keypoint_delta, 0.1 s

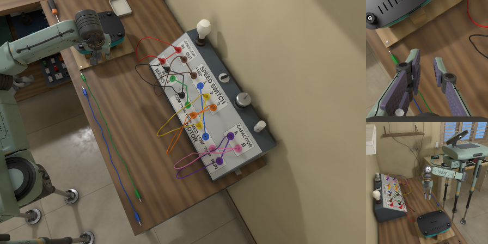R -239 836 640, -5 95 30, 100 7 -5, 21. Base. Camera 1008, 9 91 40, 100 -10 0

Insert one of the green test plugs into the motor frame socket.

R462518502493505479491502501 B500500500
